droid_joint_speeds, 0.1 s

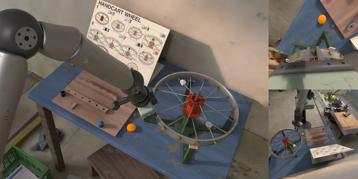R joints -15 41 -36 107 31 19 6, 599 -172 131, 31 -28 -91, 67 74 0, 20. Torso joints 548. Camera 37 -334 916, 61 26 -75, 48 -87 9

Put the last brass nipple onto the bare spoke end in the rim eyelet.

[-0.07, -0.05, -0.04, 0.07, -0.01, -0.01, 0.03, 0.77, 0.000]
